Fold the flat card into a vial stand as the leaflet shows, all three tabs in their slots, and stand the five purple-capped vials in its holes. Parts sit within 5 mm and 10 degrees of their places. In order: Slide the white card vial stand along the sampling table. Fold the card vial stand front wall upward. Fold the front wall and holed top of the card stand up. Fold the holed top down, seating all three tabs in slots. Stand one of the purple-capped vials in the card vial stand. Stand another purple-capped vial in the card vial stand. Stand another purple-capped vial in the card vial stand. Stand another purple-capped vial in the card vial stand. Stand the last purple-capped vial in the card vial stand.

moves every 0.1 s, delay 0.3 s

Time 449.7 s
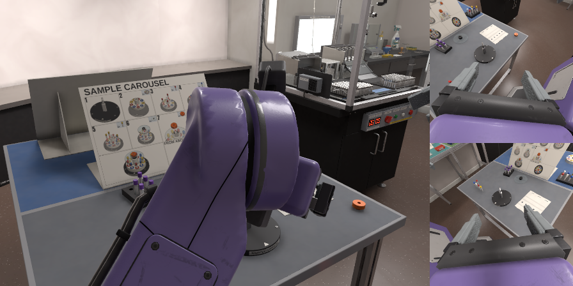C522 R592547407418555518520496598094e698574388 L516553347532558575588512454094e466580255

hold
B503500495
B509500482
B518499465
R500501503 B526499450
R501501503 L500501504 B532498440
B535498434
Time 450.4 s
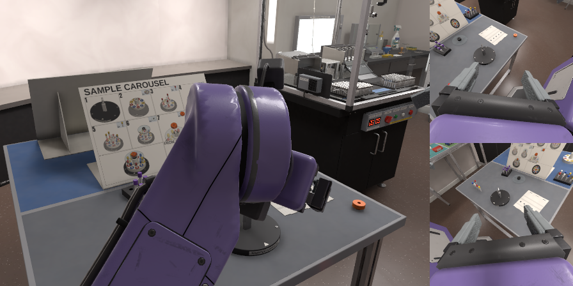C522 R594547409419555521523496597094e699574387 L517553351535557574586512451094e464580259

L501500501 B535498434
B532498440
B527499448
B520499462
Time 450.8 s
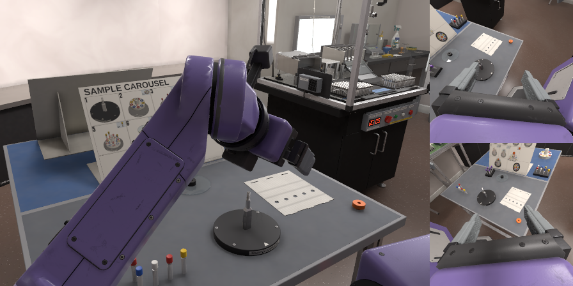C522 R608547420424555535540497591094e707574379 L522554378547558567576512436094e454580293

B512500479
R499499498 L499499497
hold
hold
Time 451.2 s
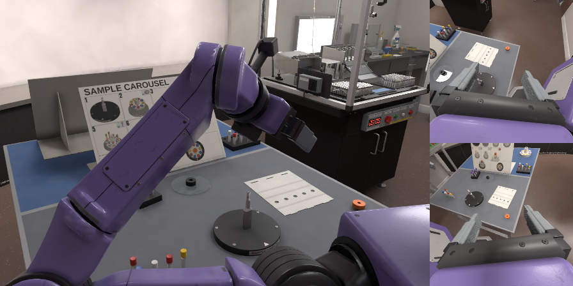C522 R620547427430555546553497585094e713574372 L529554397556558559566511426094e449579326

hold
hold
hold
hold
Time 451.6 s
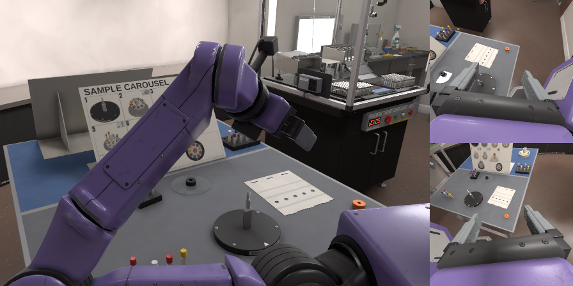C522 R620547426430555546553496585094e713574371 L529553397556558559566512426094e449580328

R496501502499502500497 L501501506498499500497
R491503506496504500500 L503503516496497500489
R482507511493509499493 L505507532492493500500
R474510516489513499486 L507511547489490500492
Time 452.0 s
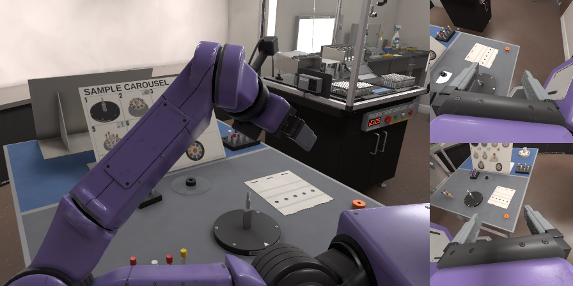C522 R620547426430555546553497585092e713574371 L529553397556558559566512426094e449580328

R467515520487516498500 L509516557487488500500e507462532
R464519522486518498492 L509520562486487501492e510461538
R462524522485519498500 L510525564485487501500
R462527522485519498493 L510528564485486500492
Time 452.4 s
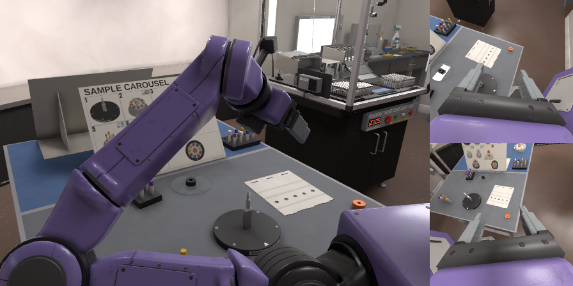C522 R615549430435560548561503579077e711569375 L530556407552563558571505430075e449573332

R462531521485519498500 L510531563486486500500
R462534521485519498492 L510533562486486500493
R462537521485520498500 L510535561486487501500
R462539521486520499492 L510536560486487501492
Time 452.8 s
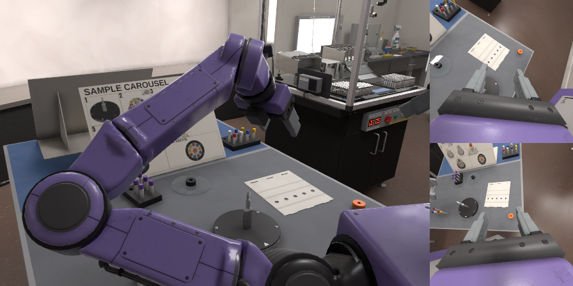C522 R602557437447570549576513564062e703558385 L533563428544572553580494441059e452561345

R461541521486519499500 L510538559487487500500
R461544521485519499493 L510539558487487500493
R461546520485519498500 L509541556487487500500
R461548520485519498492 L509541556488488500493
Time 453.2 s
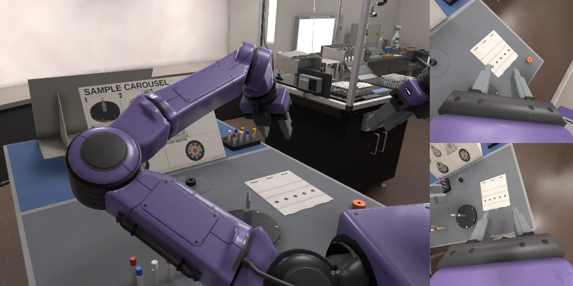C522 R590568443459579546588520543046e692549395 L535574447537581546588486454044e459553359

R462551520485519498500 L509543555488488501500
R462552520485519498493 L510543554488488501494
R463553519485519499500 L510543552488489500500
R464551517486518499500 L509542548489489500500
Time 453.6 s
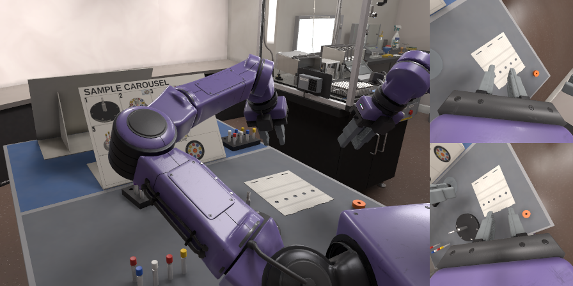C522 R577583449471587540595523521031e676545405 L538587465532587538593480469030e469550375

R471542513489514499500 L507534539491491500500
R478531509493510499500 L505525528494493500500
R488518505496506500500 L503514516497496500500
R494508502498503500497 L502506508499498500497
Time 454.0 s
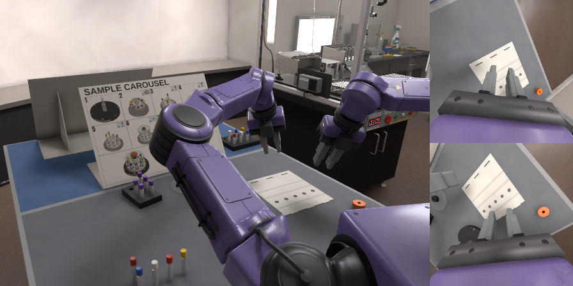C522 R566599455480593530598522497024e659547415 L540600481527592529596476484024e483553390

R498502501499501501497 L501502503500499500497
hold
R500500500
hold
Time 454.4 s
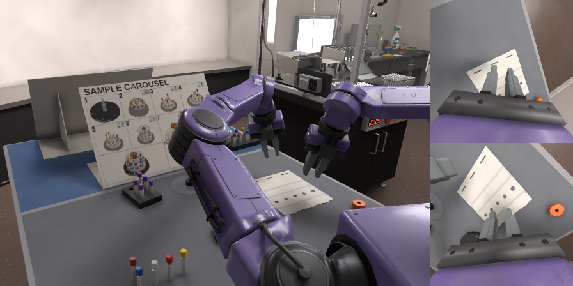C522 R561605457483595526597520489021e651550418 L541605487526593526596476489021e490557396

hold
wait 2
R500508500500500500492 L500508500500500500492
R500517500500500499479 L500517500500500500479
R500530500 L500530500
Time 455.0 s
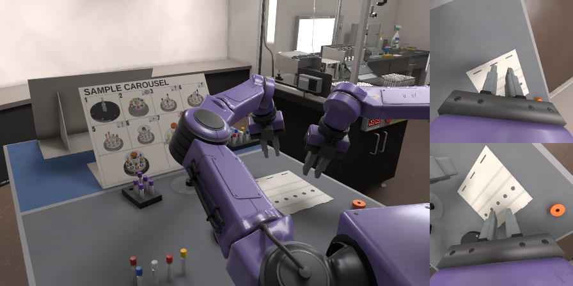C522 R561605457482595526597521489021e651550418 L541605487526593527596476489021e490557397

R500540500 L500539500500501500500
R500543500 L501543499
R501541500 L501540499
R501530499 L501531500
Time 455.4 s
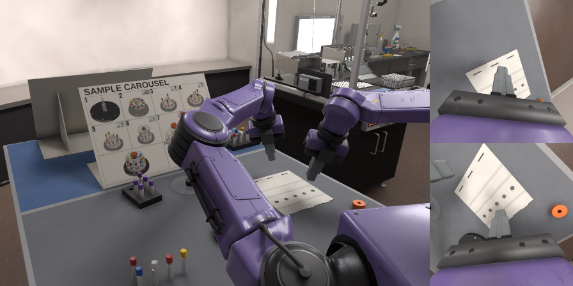C522 R561610457483595526597521489000e651552419 L541609487526593527596476489000e490559397

R501520499 L500520500
R500510500 L500510500
hold
hold
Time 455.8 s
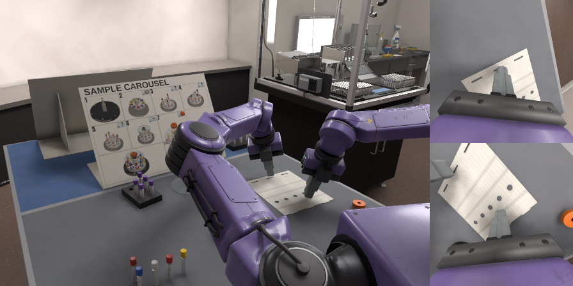C522 R561623457483595526597520489000e651557421 L541622487526593526596476489000e488564398

hold
L500502500
hold
hold
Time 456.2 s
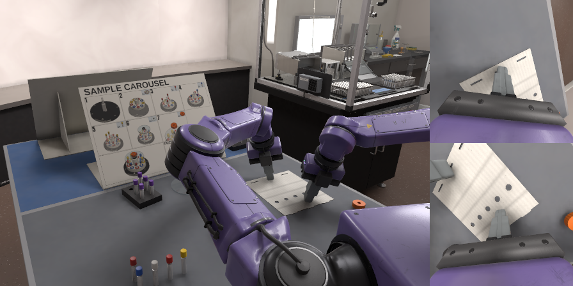C522 R561625457483595526597520489000e651558422 L541625487526593527596476489000e488565398

R501501501 L499501498
R503501502 L497501496
R506501503 L495501492
R509501505 L493501489
R512502507 L492502486
R513502509 L491502484
R513502511 L492502483
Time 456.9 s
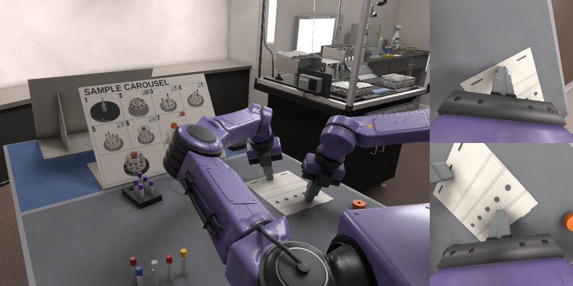C522 R562625457483595526597520489000e652558422 L541624486527593527596476489000e487565398

R512502511 L493502482
R511502512501501500500 L494502483
R511501513 L495502482
R510501513 L496502482
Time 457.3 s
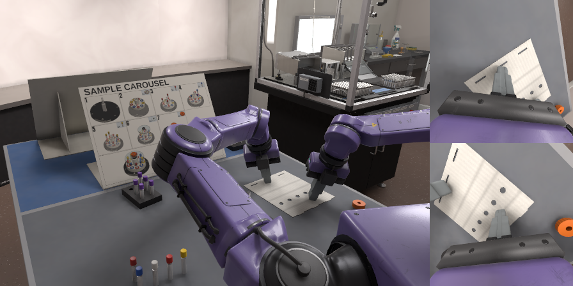C522 R566625459483595526597521489000e654559421 L538624481526593527596476489000e482564394

R509502514500500500500 L497502481
R508502515 L498502481
R506502516 L499502481
R505501516 L501502481
